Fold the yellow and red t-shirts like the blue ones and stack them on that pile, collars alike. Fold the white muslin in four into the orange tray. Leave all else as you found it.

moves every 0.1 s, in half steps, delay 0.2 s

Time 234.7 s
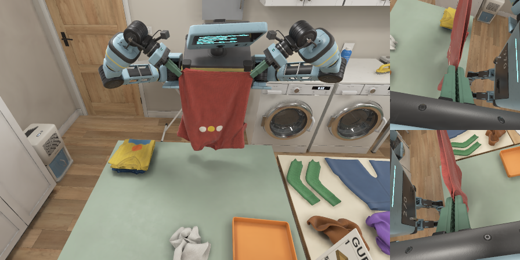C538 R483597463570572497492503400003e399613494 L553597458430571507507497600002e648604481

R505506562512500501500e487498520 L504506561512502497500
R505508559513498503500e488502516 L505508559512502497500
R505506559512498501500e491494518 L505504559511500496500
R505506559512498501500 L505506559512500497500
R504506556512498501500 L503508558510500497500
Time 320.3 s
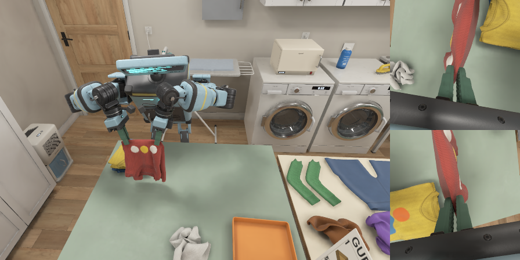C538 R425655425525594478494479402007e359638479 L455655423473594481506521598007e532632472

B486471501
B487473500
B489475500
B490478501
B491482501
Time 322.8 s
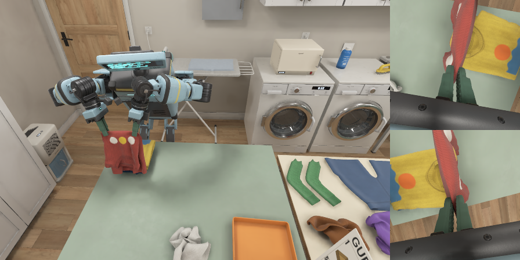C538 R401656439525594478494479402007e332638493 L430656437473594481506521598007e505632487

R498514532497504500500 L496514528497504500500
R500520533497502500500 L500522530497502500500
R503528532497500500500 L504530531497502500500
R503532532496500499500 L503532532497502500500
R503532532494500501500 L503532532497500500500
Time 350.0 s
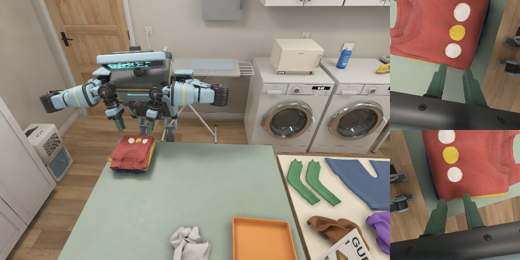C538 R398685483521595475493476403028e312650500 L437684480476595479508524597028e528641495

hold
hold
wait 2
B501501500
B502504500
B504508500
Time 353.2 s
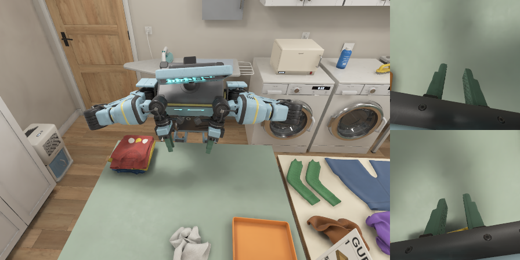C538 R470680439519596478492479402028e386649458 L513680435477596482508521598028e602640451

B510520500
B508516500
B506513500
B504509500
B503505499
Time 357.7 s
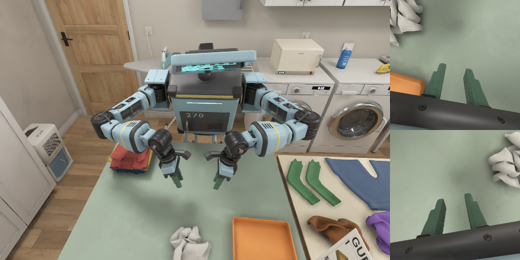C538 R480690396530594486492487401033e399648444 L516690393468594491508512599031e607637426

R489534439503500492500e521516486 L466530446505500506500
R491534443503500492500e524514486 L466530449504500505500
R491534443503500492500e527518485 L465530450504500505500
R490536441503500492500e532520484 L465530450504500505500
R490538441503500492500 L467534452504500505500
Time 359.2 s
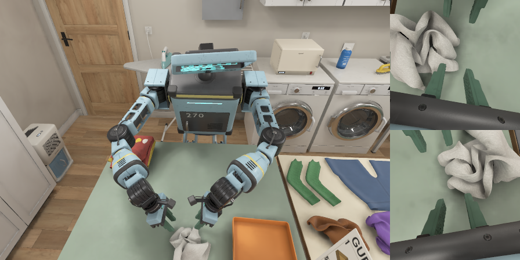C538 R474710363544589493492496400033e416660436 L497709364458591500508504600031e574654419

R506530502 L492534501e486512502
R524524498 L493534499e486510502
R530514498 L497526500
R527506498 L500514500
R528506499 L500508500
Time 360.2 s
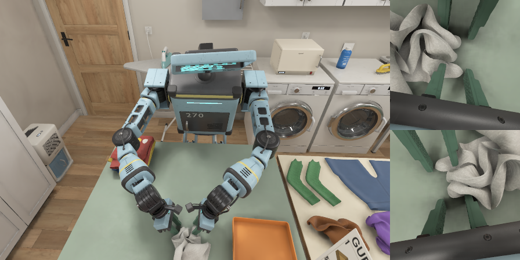C538 R480718363544590494492497400033e421664435 L494719364457591500508504600031e570659420

R512506497498500499497 L501504498500500500497
R517504498498500499492 L501504496500500500493
hold
R505504496500502500495 L501502493500500500492
R501504496 L501502493
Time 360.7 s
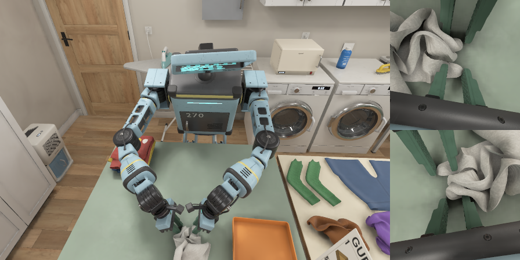C538 R482718363545589494493496400025e422665435 L494719364457590500508504600025e570659420

R501502493498500499495 L499502494500500500497
L501502496
R499502494498500499493 L501502496500500500495
L501502496
R498502496500502500497 L501502496500500500497
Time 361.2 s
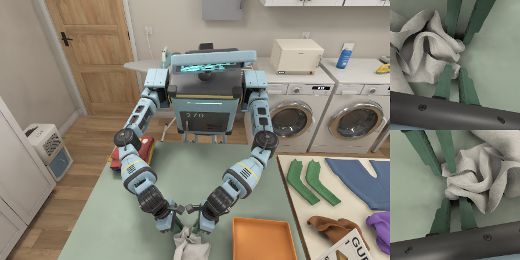C538 R482718362545589494493496400009e423665434 L494719363457590500508504600008e569659420

L501502496
R499502494500500500500 L498504496
L498504496
R499502494
R498502496 L500504497
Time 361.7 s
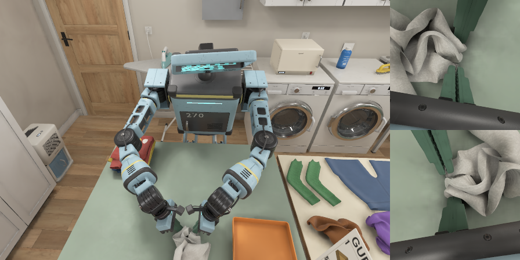C538 R482718362545589494493497400000e423665434 L494719362457590500508504600002e568659420

hold
hold
hold
R493496499500500500508 L503492502
R486490502500500500512e483488502 L508482506
R485482503 L508474509
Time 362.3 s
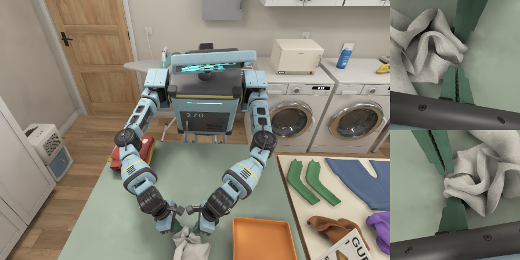C538 R482718362545589494493497400000e423665434 L494718362457590500508504600002e568659420

R485482506499500502507 L511474511
R482480507500500503500 L524474518501500498500
R478480506501500506506 L539478525504498495500
R479478507501500508500 L546480528504500495500
R480480510501500508507 L545480530504500495500e556478503
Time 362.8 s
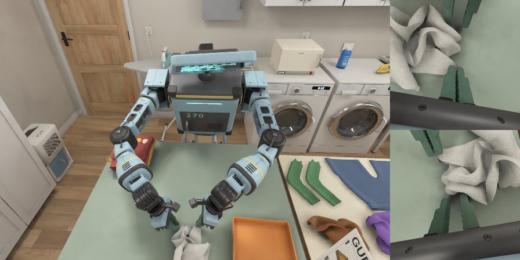C538 R477713363544590493492496400025e419662435 L499712366458591500508503600002e575656419

R475478509501500508500 L545480530504500495500
R477478507501500508500 L544480529504500495500
R485486506 L548490532504500495500
R494492505500500503500 L550496534504500498500
R496492505500500503500 L553500536504500498500
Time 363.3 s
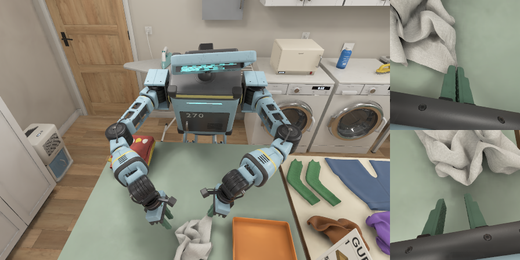C538 R471708365537593494493496400032e415658436 L511707374462593503508500600002e590651421

R496492505501500506500 L551500535504500498500
R496494505 L551500535504502498500
R496494505500500503500 L551500535504502498500e551492519
R496494505500500503500 L551500535505500496500e551490522
R495492506500500503500 L551500535505500496500e546496523
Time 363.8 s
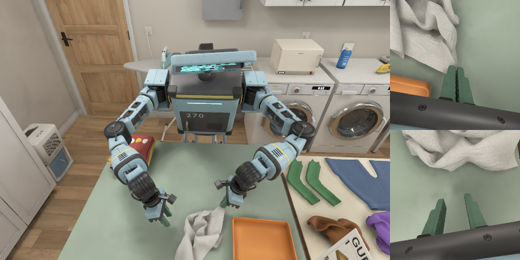C538 R470706366534594494493496400032e413656436 L525707383464593505508497600002e606651425

R495492506500500503500 L551502535504500498500e548498527
R496494505502500504500 L548500532504500498500
R498498503500500503500 L531502522
hold
hold
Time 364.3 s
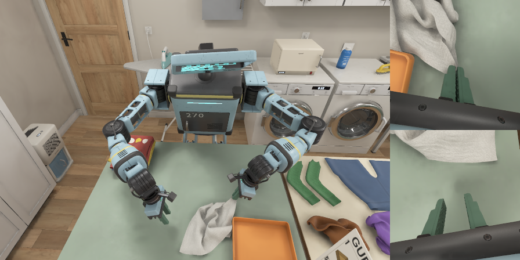C538 R469704368531595495493497400032e412654436 L538707392466594509507494600002e619649432

hold
hold
R497496510 L491468505498500503500
R493490519 L481436511494500505500
R490486525 L476422514491500505500
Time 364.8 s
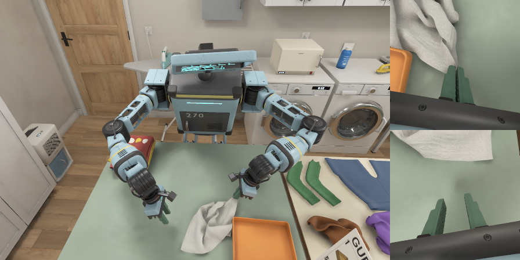C538 R469704368531595494493496400032e412654437 L538706393466594509508493599002e620649433

R490488525 L476424514491500505500e502464501
R492490527501500498500 L477422510495500506500e500462500
R494490531501500496500 L475420506497500508500
R496492532501500496500 L474420505497500508500
R494490531499500494500 L472416504494500508500
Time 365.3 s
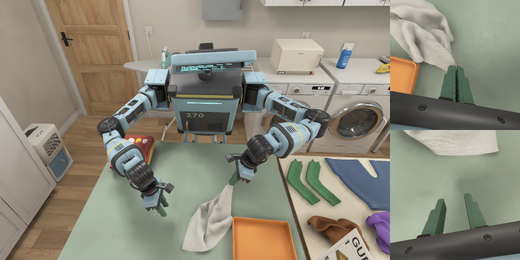C538 R467701375531595494493496400032e406653440 L532686396461592502508501600002e621641433

R494492534e470496522 L474420505497500508500
R494492534501500496500e471494521 L474422505497500508500
R496490532499500494500e471494521 L474418505497500508500
R494492531499500494500 L475418506497502508500e482460497
R496490532499500494500 L481416505495502509500
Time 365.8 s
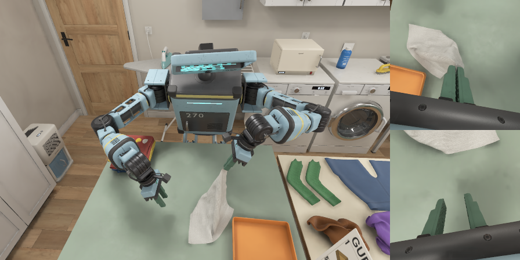C538 R465699384535593494492496400032e397653445 L525664397455589499507505600002e618633432

R496492535501500496500 L485414506495500509500
R497496536501500496500 L488416506497500508500
R499494534499498494500 L489412504495500509500
R497496536 L488412506495502509500e486462505
R497494536501500496500 L489412507495502509500e485458506
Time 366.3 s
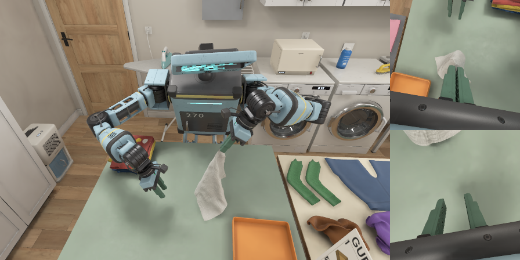C538 R464697393539592493492496400032e390653451 L521641399449586496508510599002e614624432

R499494534499500494500 L489414507497500508500
R498494532499500494500 L489420507497500508500
R497496520 L492450504498500506500
hold
hold
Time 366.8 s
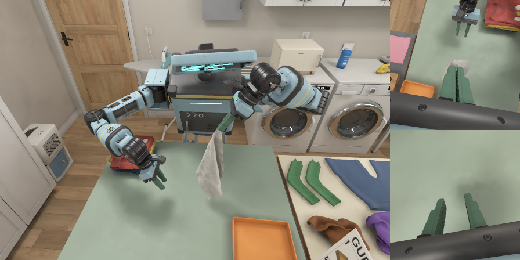C538 R463695402543590493492496400032e384654458 L518618401442581493508514599002e610614433

hold
hold
L500500500
hold
hold
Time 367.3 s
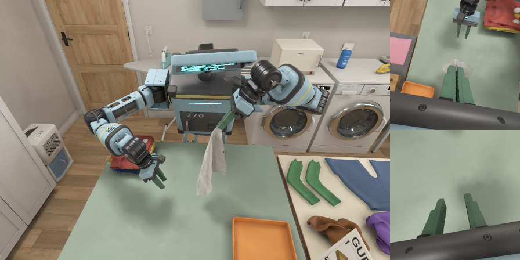C538 R463695402543590493492496400032e384654459 L518618401442581493508514599002e609614433

hold
hold
hold
hold
hold
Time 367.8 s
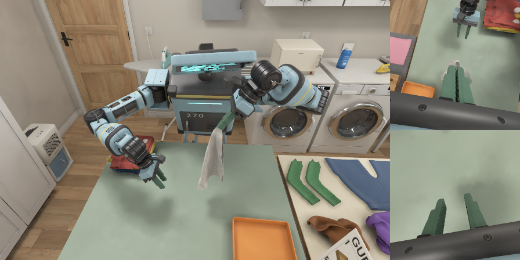C538 R463695402543590493492496400032e384654459 L518618400442581493508514599002e609614433

hold
hold
hold
hold
hold
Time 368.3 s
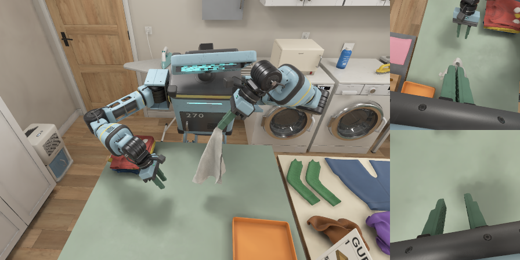C538 R463695402543590493492496400032e384654459 L518618400442581493508514599002e609614433

hold
hold
hold
hold
hold
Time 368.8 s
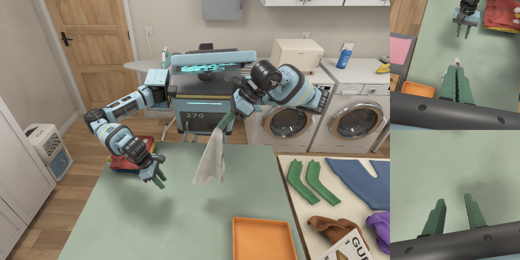C538 R463695402543590493492496400032e384654459 L518618400442581493508514599002e609614433

hold
hold
hold
hold
hold
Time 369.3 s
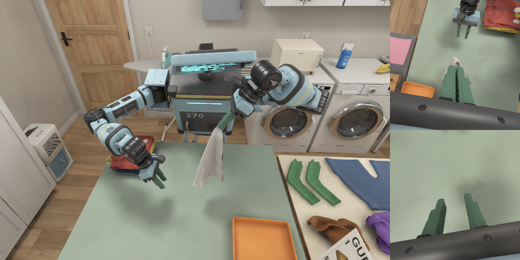C538 R463695402543590493492496400032e384654459 L518618400442581493508514599002e609614433

hold
hold
hold
hold
hold
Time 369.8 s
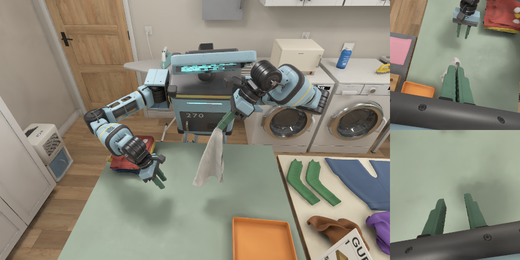C538 R463695402543590493492496400032e384654459 L518618400442581493508514599002e609614433

hold
hold
hold
L500504500498498486500
L500508500497496475500
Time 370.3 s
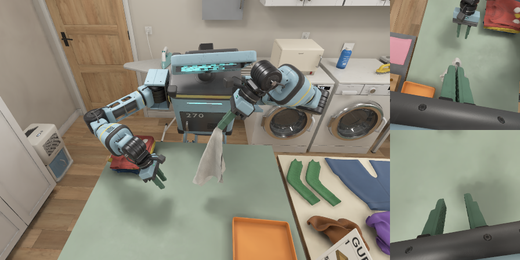C538 R463695402543590493492496400032e384654459 L518618400442581493508514599002e609614433

L497510500496496469500
L500512500497496468500e460462502
L501512498497496468500
L501510498497494468500
L500512500497494468500
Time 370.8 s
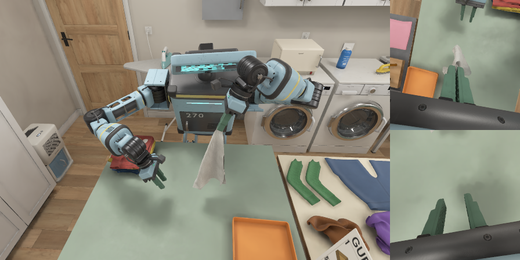C538 R463695402543590493492496400032e384654459 L518620400463592490508514599002e602607433

L499510502496496469500
L500510500496496469500
L502510501496496469500
L500512500497494468500
L500512500498494470500e454480507
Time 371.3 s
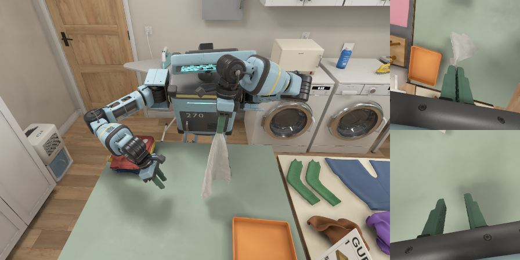C538 R463695402543590493492496400032e384653459 L518623400492599486508514599002e590600433

L500506500499498482500
R502500501 L500500500499500494500
hold
hold
hold
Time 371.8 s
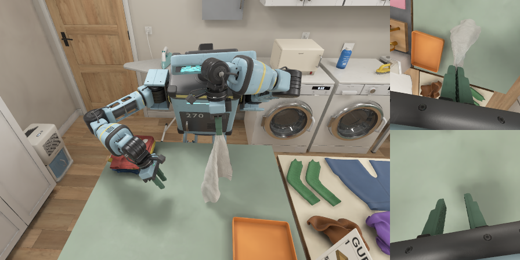C538 R463695402543590493492496400032e384654459 L518625400509598485508514599002e581597434

hold
hold
hold
hold
hold
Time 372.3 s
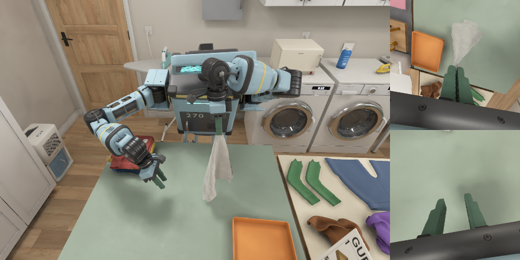C538 R463695402543590493492496400032e384654458 L518625400509598485508514599002e581597434

hold
hold
hold
hold
hold
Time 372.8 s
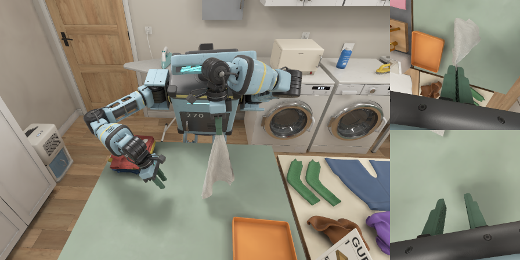C538 R463695402543590493492496400032e384654458 L518625400509598485508514599002e581597434

hold
hold
hold
hold
hold
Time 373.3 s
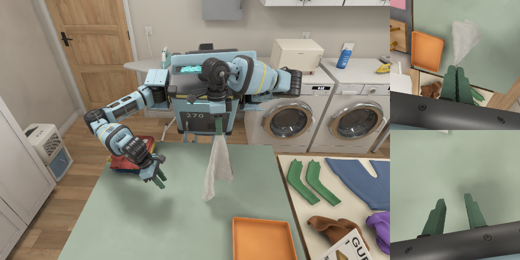C538 R463695402543590493492496400032e384654458 L518625400509598485508514599002e581597434

hold
hold
hold
hold
hold
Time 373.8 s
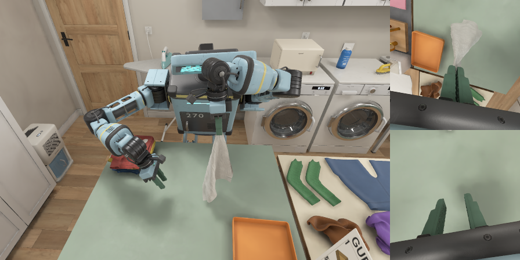C538 R463695402543590493492496400032e384654458 L518625400509598485508514599002e581597434

hold
hold
hold
hold
hold
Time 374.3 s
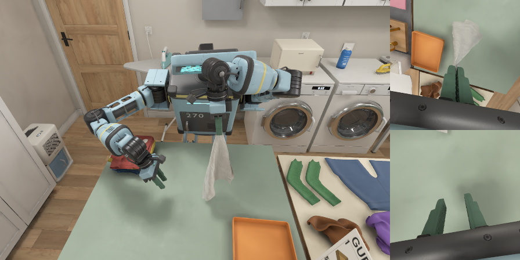C538 R463695402543590493492496400032e384654458 L518625400509598485508514599002e581597434

hold
hold
hold
hold
R496498505 L494500501501486506500
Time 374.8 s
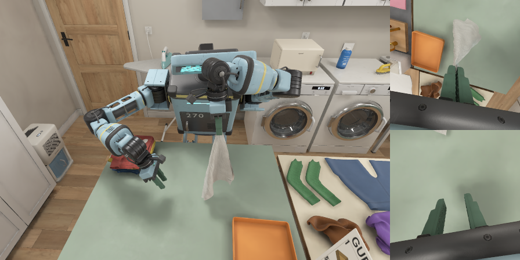C538 R463695402543590493492496400032e384654458 L518625400509598485508514599002e581597434

R493496512500500503500 L486498502501474508500
R492496517 L482496504500468510500
R493496515 L482494504500468510500
R493496515500500503500 L483494502501468511500
R493494515 L483496502501466511500
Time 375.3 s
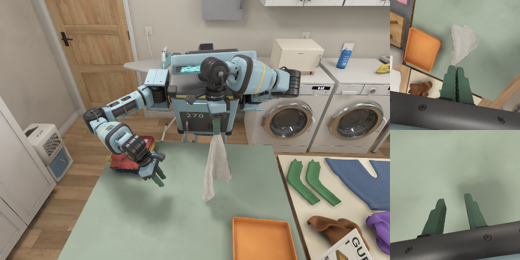C538 R462695405542590493492496400032e383653460 L515625401506599487488514598002e580596434

R492494514 L482496504500466510500e495490506
R492496514500500503500 L482494504500468510500e497490508
R492496517 L482494504500468513500e496492505
R493496515 L483498502501468511500
R493494515500500503500 L483494502500468510500
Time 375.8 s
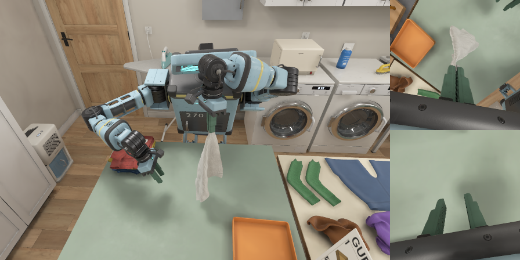C538 R460694409540591493493496400032e381652462 L510623402500599489458510590002e578595435

R493496515 L483494502500468510500
R493496515 L483496502500468513500
R492496514500500503500 L483496502501468511500
R493496515 L482496504500468510500
R493494515500500503500 L482496504500468510500e497490508
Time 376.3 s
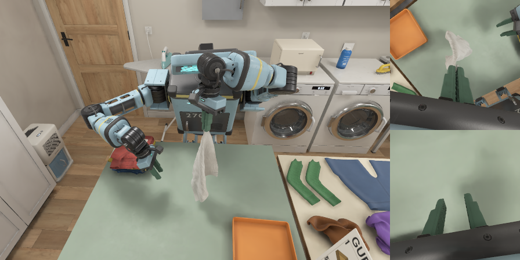C538 R458692413538592494492496400032e378651465 L506622402493599488432504573002e577594436

R495494519 L482498504503468510500e494490508
R500496523 L482498504504468508500
R503496522500500503500 L480500503504466508500
R503496522 L480500503504466508500
R503496522500500503500 L480502503505468506500
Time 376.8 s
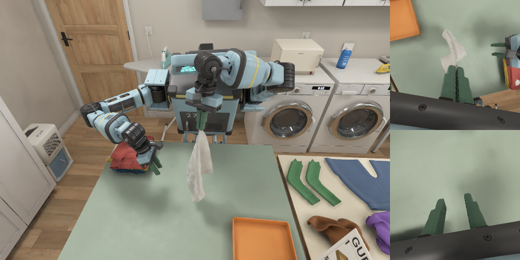C538 R457691418536593494492496400032e377650468 L501621403489599487413497549002e575592437

R502496524 L479502504505468506500
R502494524502500501500 L479502504504468508500
R503494522500500503500 L480500503504468508500e489492507
R503496522500500503500 L480500503507468508500e488490509
R501496521 L480500503507466508500
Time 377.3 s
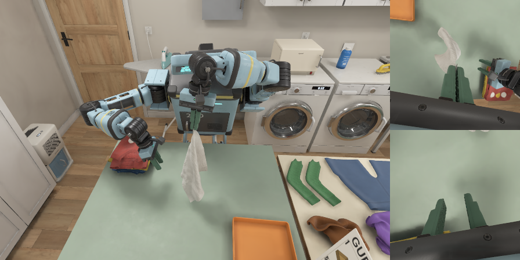C538 R457690424534594494492496400032e375649470 L495622404487598488403489520002e572591438

R502496524502500501500 L480502503504466508500
R503496522500500503500 L479502504504468508500e488504499
R503494522500500503500e496490505 L479500504504468508500e486510495
R503496522500500503500 L480502503505468506500e486508495
R502496524 L480500503505468506500e487500500
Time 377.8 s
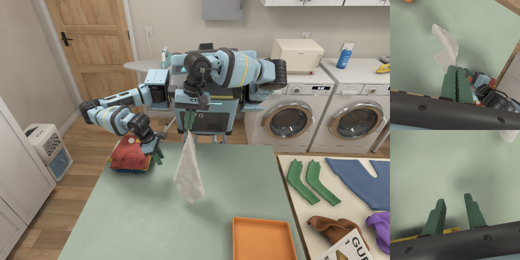C538 R458689430532595494492496400032e374648472 L490622405484598488402482489002e568590439

R503496522502500501500 L482500504504470508500e489496504
R502498514502500501500 L489502501504480505500e495498504
L497500500
hold
hold
